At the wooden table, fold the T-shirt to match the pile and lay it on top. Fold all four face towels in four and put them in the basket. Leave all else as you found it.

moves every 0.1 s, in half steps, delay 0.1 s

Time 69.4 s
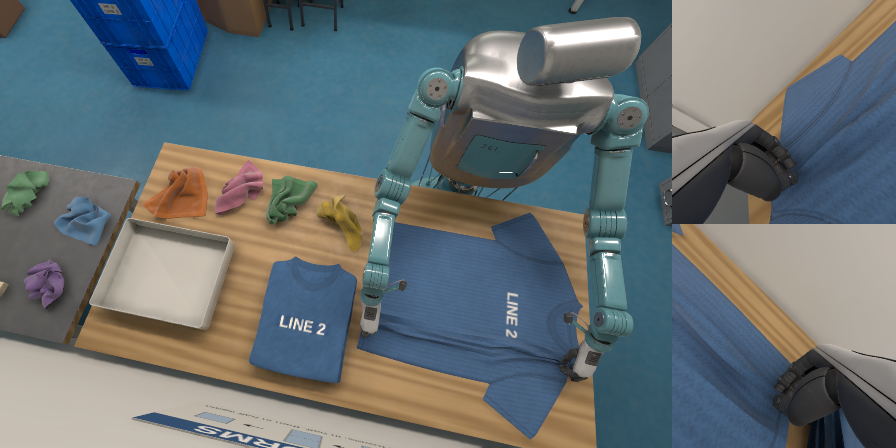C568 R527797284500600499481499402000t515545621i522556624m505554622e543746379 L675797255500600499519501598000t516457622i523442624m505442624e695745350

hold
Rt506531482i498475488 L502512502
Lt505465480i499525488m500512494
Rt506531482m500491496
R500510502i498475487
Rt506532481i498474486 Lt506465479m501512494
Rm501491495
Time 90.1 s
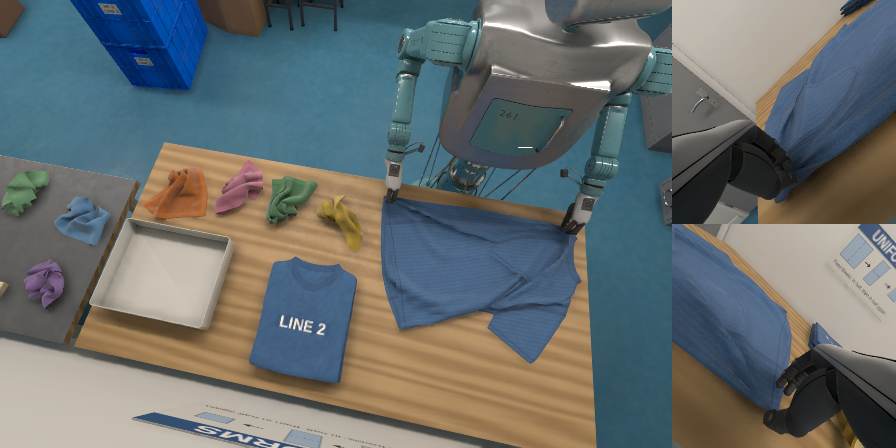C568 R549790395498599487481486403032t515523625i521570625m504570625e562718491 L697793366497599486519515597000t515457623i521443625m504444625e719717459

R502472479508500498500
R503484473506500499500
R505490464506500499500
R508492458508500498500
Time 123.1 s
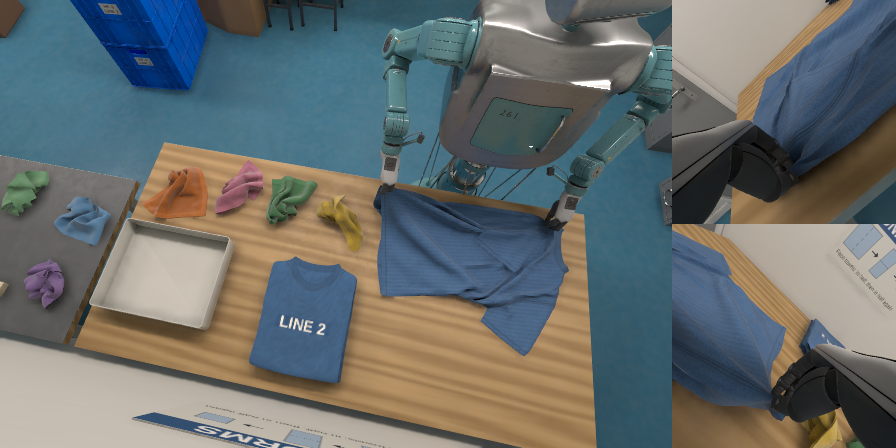C568 R543771393500600500481500402000t514542624i521554625m504554624e551717489 L687796372500600499519501598000t517459623i521444625m505444624e740714440

R494478471492500502500t506536478i498475487m500488494 L499472476494500501500t505464480
R493474467490500502500 L498468472494500501500t505464479i499526487
R493472467490500502500m501489494 L496466470494500501500
R493470465490500502500i498476487 L498464470494500501500m500512494
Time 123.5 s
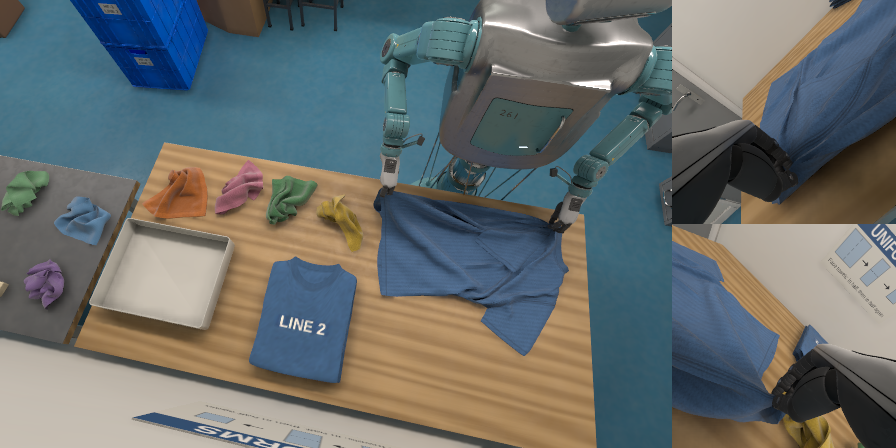C568 R542766387499600495481494402000t514545623i521552624m502551623e549720486 L687791368499600496519504598000t516459623i520443625m505445624e741713438

R493470465490500502500 L498464468494500501500
R493468465490500502500 L498462468494502499500
R493464463490500502500t506534479 L497462466494502499500t505464479m501512494
R493462463490500502500 L497460464494500501500
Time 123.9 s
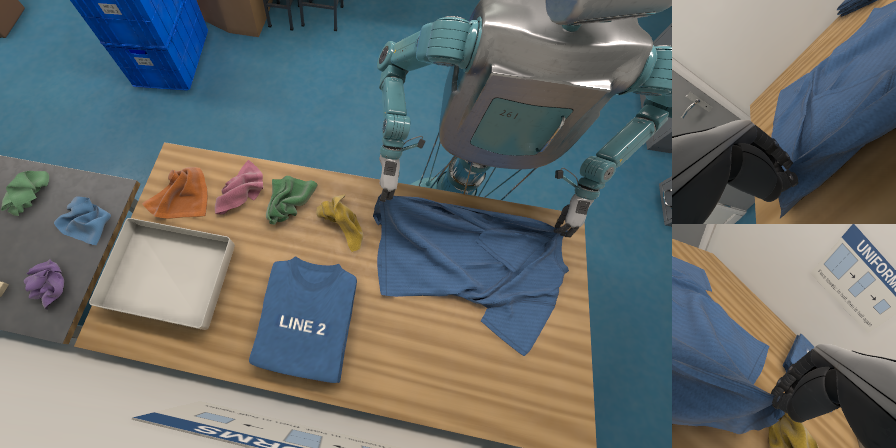C568 R541760379497599488481487403000t514545622i521552624m504551623e547723481 L686783361499600492519508598000t516459623i521443625m503445624e743712435

R493462463490500502500 L497458462492500502500i499527486
R494460460488500502500 L496456460490500502500t505463479e511496473
R494456460488500502500 L496456458490500502500m502512494
R494452460490500502500 L495456454492500502500
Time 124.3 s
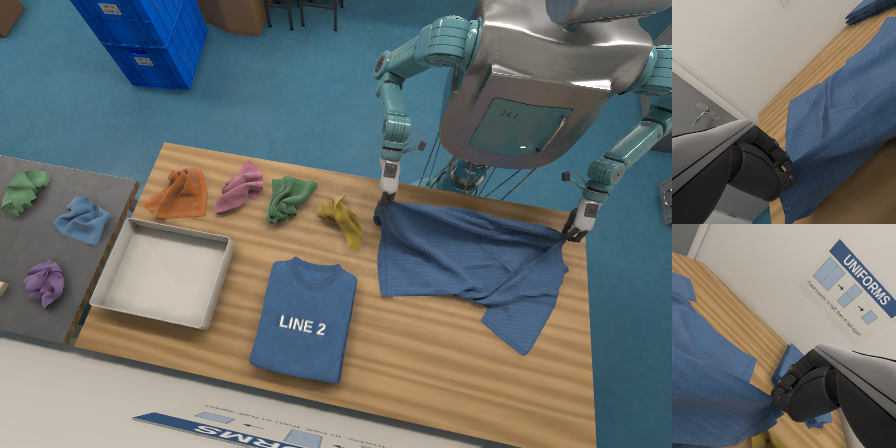C568 R539751371496598480481480404000t514545622i521552624m504551623e544726474 L686774353498599486520514597000t516459623i520443625m503445624e745712430

R494450458490500500500 L495454454492500502500
R495450456490500500500 L495452452490500502500m500513493
R495450456488500502500 L495450452490500502500m500513493
R495448456488500502500 L494450450490500502500
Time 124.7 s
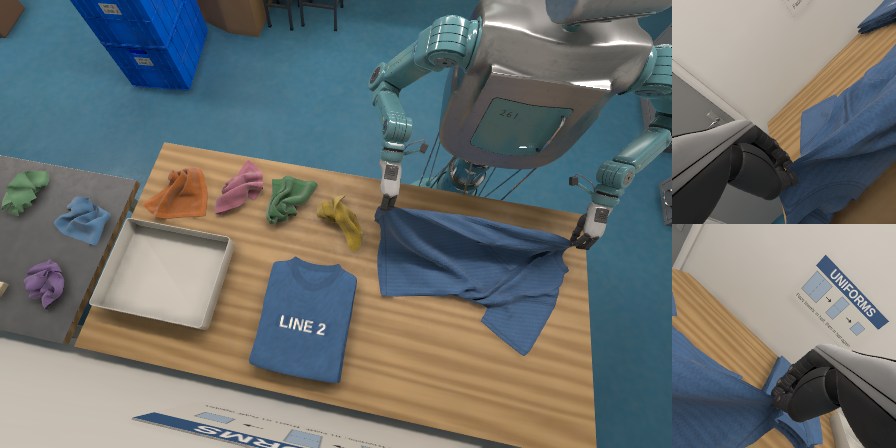C568 R538741361495596473481473406000t514545622i521552624m504551623e540729464 L685765343497598480519520596000t516458623i520443625m504445625e747712423

R495444456490500502500 L494450448492500502500i499528486
R498442458490500502500 L494450448492500502500
R498442458488500502500 L494448448490500502500
R498444458488500502500 L496448448490500502500
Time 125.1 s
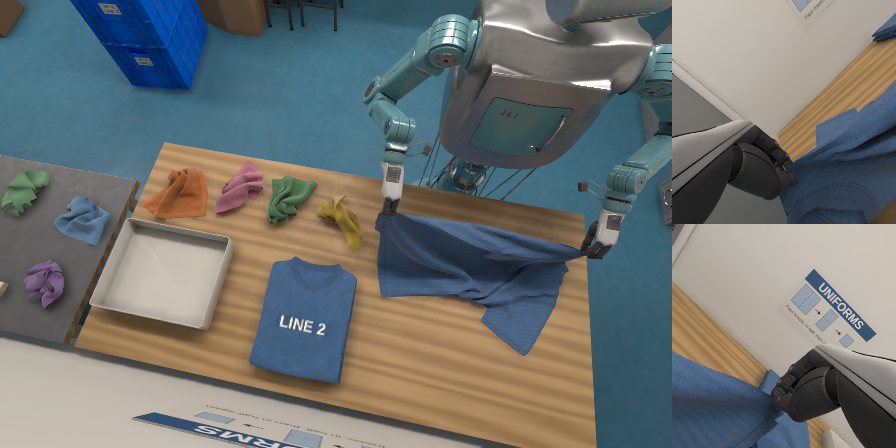C568 R537729352493594466482465408000t514545623i521552624m504551623e535731451 L683754331496597474519526595000t516458623i521443626m504445625e747713414

R495444456490500502500 L494448448490500502500
R495444456490500502500 L494450448490500502500e497496454
R495446456488500502500 L494450448490500502500
R498446458488500502500 L494450450490500502500
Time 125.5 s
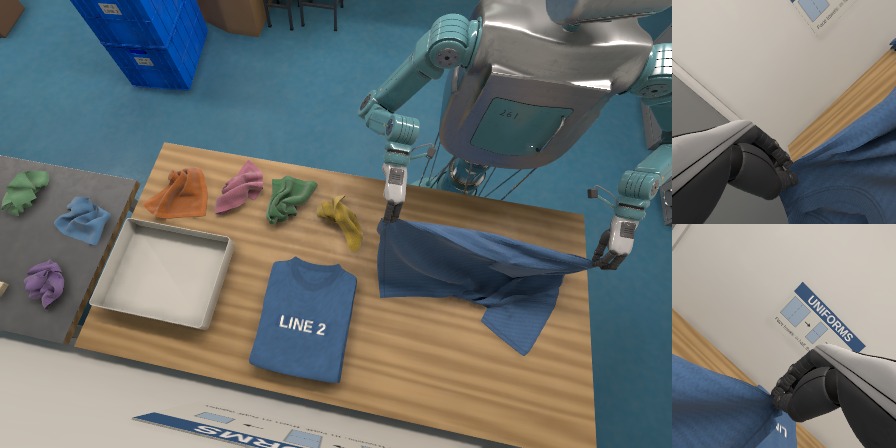C568 R536717342492591459483458411000t514545623i521552624m504551623e531730438 L682743320494594467519533592000t517459623i521443626m504445625e746713405

R496448458490500502500 L494450450493500504500
R496448458490500502500 L494450450493500504500
R496450458492500502500 L494450450492500502500
R496448458492500502500 L495450452492500502500
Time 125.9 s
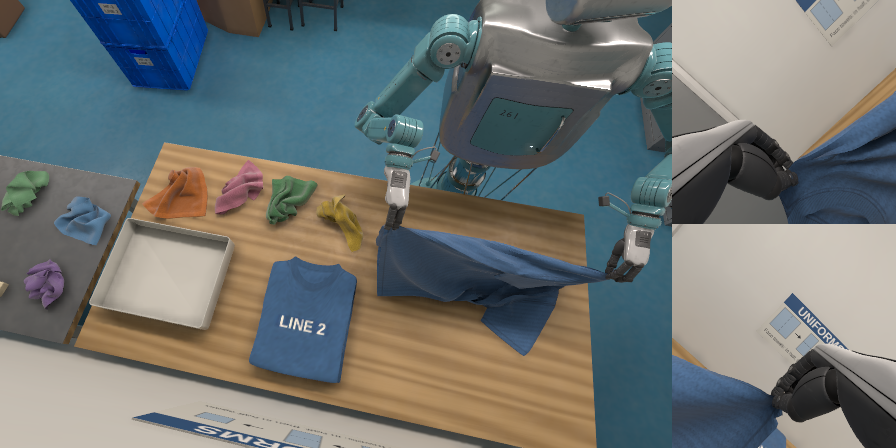C568 R536706333490588453483452414000t514545623i521552624m504551623e529728425 L681732309493592462518539590000t517458623i521443626m504445625e744713395

R494448458492500502500 L495450452492500502500
R496450458492500502500 L495450452492500502500
R496450458492500502500 L497450452494500501500
R496450458492498502500 L497448452494500501500m501513493
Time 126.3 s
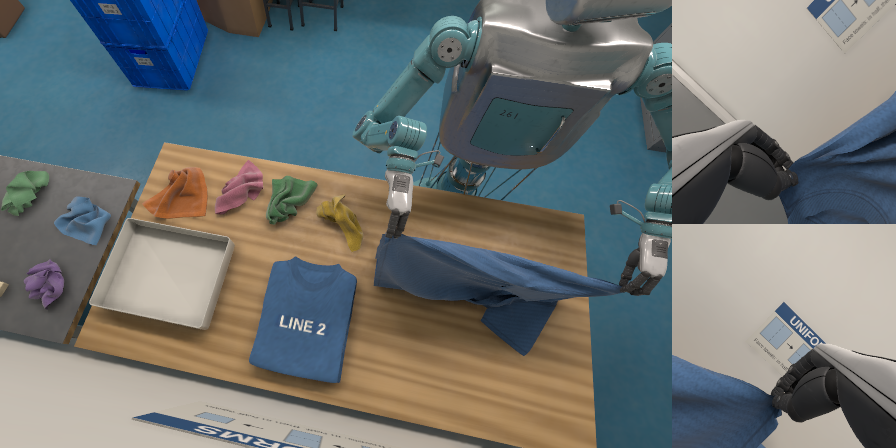C568 R535695324489585448484447417000t514545623i521552624m504551623e527723412 L679721299492590457518544588000t517458623i521443626m504445625e741712386

R496448458492498500500 L495448452492500502500
R496448458492500500500 L495450452492500502500
R494450458492500502500 L495450452492500502500t504463478
R494452458492500502500 L494450450492500502500
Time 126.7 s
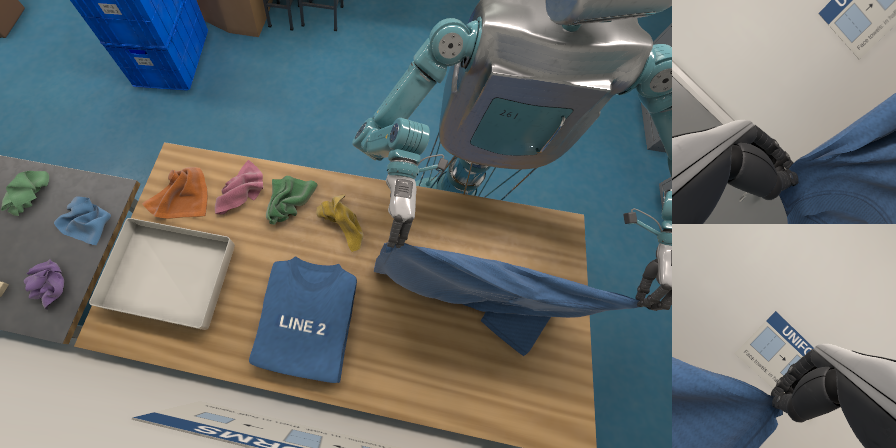C568 R534684315489582444484443419000t514545623i521552624m504551623e527716401 L678711288491588453517548586000t517458623i521443626m505445625e737710377

R494452460492500502500 L495452452492500502500
R494452460492500502500 L493452453492500502500
R496454458492500502500 L493452453492500502500
R493454456492500502500 L493454453492500502500
